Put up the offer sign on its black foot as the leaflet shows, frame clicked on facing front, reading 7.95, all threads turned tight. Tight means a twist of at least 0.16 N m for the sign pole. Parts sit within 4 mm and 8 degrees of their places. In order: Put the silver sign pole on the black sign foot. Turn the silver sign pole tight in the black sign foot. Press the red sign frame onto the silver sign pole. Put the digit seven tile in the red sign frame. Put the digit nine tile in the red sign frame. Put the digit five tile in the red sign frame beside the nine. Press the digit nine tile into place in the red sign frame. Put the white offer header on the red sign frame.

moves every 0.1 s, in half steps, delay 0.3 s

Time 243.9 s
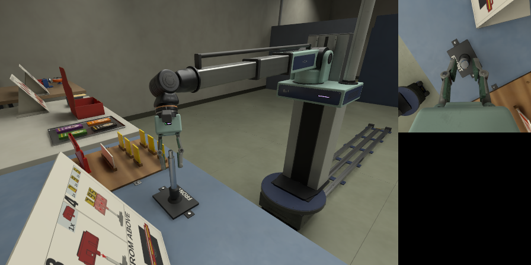C522 R478575373511590457404499472034e491523414

R502498492517378528500
R504498493510382528500
R506500495506388529500
R506500495502394528500
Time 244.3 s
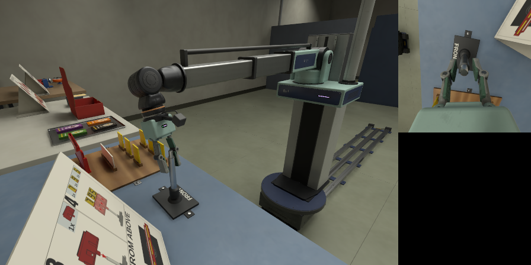C522 R477575372523595480437499422034e483520398

R504500499499402525500
R504500499496410522500
R504500501495430517466
R502500501
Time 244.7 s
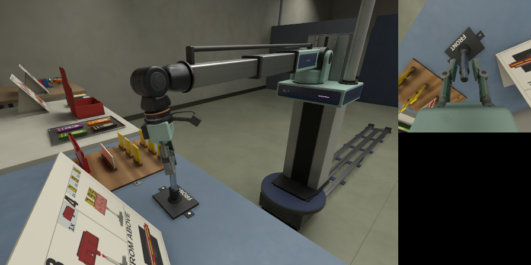C522 R478574371511599500506499400034e489518389

hold
hold
hold
hold
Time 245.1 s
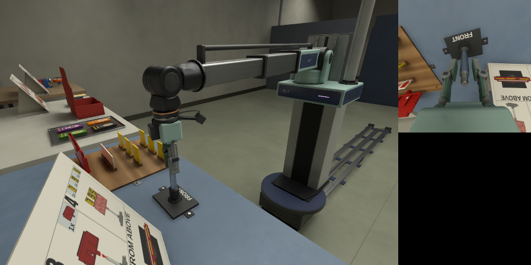C522 R478574371501600501547500412024e496518389

R500500500500526500500
R500500500500572500500
R500500500500618500500
R500500500500644500500
R500500500499654502500
